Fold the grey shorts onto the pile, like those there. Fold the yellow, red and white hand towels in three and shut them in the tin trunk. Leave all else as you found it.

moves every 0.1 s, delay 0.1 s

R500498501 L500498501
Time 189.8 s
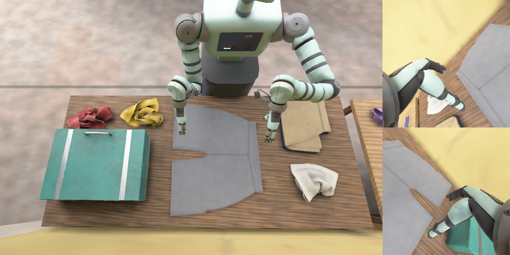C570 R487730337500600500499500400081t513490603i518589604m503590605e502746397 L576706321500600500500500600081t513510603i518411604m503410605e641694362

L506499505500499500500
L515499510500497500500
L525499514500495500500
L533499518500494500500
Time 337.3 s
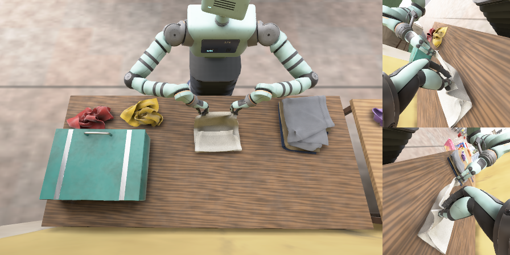C570 R510752358500598480600500499000t512532605i517546604m503544606e423726395 L556752358501598480600499499000t512457602i519448605m504468601e643725393

R500489479508500500500 L500488479508500501500t505475484
R500491480508500500500 L500491480508500501500
R500494481507500500500 L500494481508499500500
R500497481507500500500 L500497481508499500500
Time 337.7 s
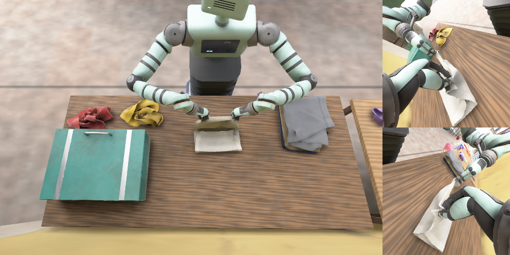C570 R510748350500600491600500500000t512532605i517546604m503544606e427724390 L555749350500600491600500499000t512457602i519448605m504468601e639723389

R500502482508501500500 L501502481508500500500
R500506482508501500500 L501506482508500500500
R500510482508500500500 L500510482508500500500
R500513482509500501500 L500514482508500500500
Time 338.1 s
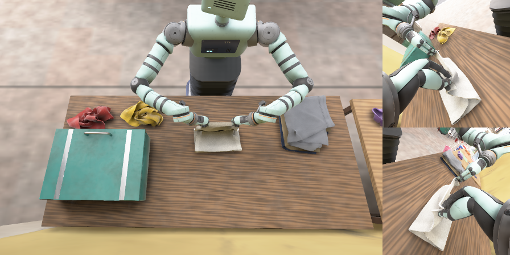C570 R510751341501600506600499499000t512532605i517546604m503544606e435723384 L555751341500600506600500499000t512456602i520449605m504468601e632722383

R499516483509500501500 L500516483509500500500
R500517483508500500500 L500516484509500500500
R500516484507500500500 L500516484507500500500
R500514484506500501500 L500515484506500500500
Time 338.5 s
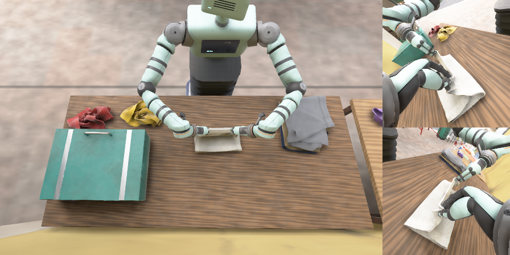C570 R510759333501598520600499500000t512532605i517546604m503544606e443725380 L555759333500598520600501499000t512456602i520449605m504468601e623724379

R500514484505501501500 L500514484505500500500
R500514485505501500500 L500514485504500499500
R500514485504500500500 L500514485504499499500
R499514485504500501500 L500514485504499500500
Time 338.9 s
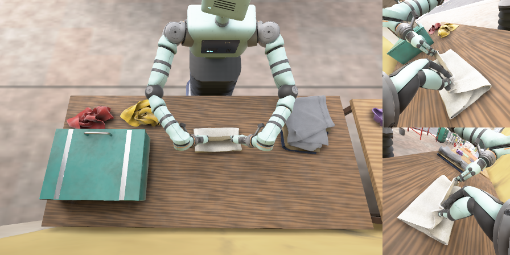C570 R510766326501596528600499499000t512532605i517546604m503544606e454725376 L555766326500596528600500500000t512456602i520449605m504468601e612725375

R499513486504500501500 L501514486504500500500
R500512488503500500500 L501512488503500499500
R500510490502500500500 L500509491502500499500
R499507495501500501500 L500507495502500499500
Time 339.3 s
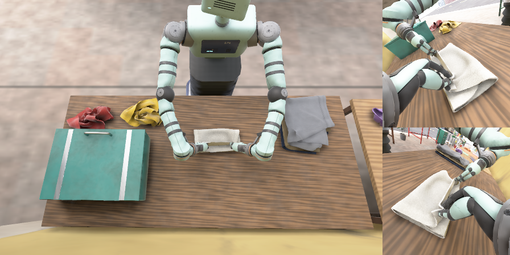C570 R510772320501594534600499499000t512532605i517546604m503544606e470722373 L555772320500594534600501500000t512456602i520449605m504468601e598723372

hold
R499499503
L501498504
hold
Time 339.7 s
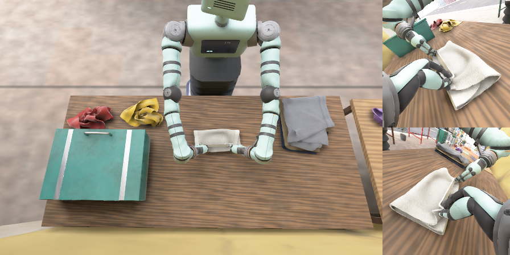C570 R510773319500594534600500499000t512532605i517546604m503544606e474721372 L555773319500594535600500500000t512456602i520449605m504468601e592721371

hold
hold
Rt505532483i500487494m501488494 L502498504t504480487i497519492m500500499
R498498504t502514493i500498498m500500497 L503498504t502498497i498507497m499489503
R497498504t500491499i501512501m500512499 L503497504t501520503i498493500m499474505
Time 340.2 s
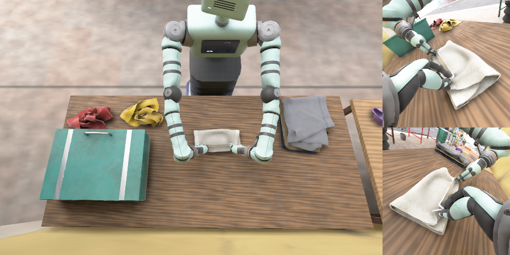C570 R510773319500594534600500499000t512532605i517546604m502544606e474721372 L556774319500594535600500500000t512456602i518448605m504468600e592721371

R497497504t500482500i500516502m501515500 L503497504t502524503i499488500m499470506
R497497504t499480500i501516501m501516499 L502498504t501530503i499488500m499472506
R497498504t500487500i500509501m501511500 L502498504t500523501i499492500m500481502
R497498505t500496500i500503500 L502497504t499510500m501488501
